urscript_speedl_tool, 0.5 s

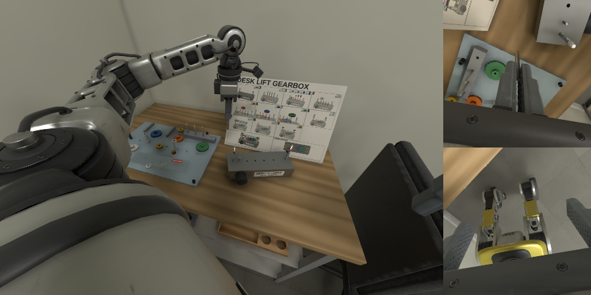R 254 144 30, 0 100 0, 71 0 -71, 110. L 23 265 454, 0 100 0, -6 0 -100, 4. Base. Head 45 43. Camera 468, 0 68 73, 100 0 0

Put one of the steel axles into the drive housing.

speedl(in_tool([0.000, 0.000, 0.000, 0.00, 0.00, 0.00]), a=5) # right
rq_move(0) # right
speedl(in_tool([0.133, 0.141, 0.010, 0.00, 0.00, -0.21]), a=5) # left
rq_move(255) # left
set_base([0.000, 0.000, 0.000])
set_head([0.00, 0.00])
